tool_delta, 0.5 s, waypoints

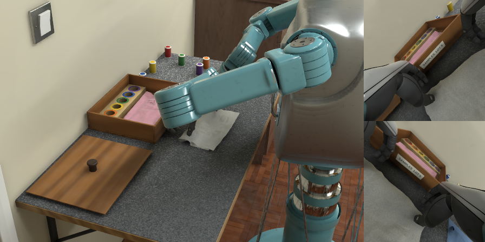R 102 819 1418, 3 100 -1, -89 3 45, 34, tips 15 22 125, 21 71 125, 4 71 126. L 9 818 1262, 2 100 -1, 89 -3 -45, 34, tips 15 -22 124, 21 -71 125, 4 -72 126. Base. Camera 845, 1 53 85, 100 -1 0

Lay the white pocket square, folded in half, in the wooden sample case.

R500499514500500500501t500499500i500500500m500500500 L500501515500500500501t500500500i500500500m500500500 B500500500
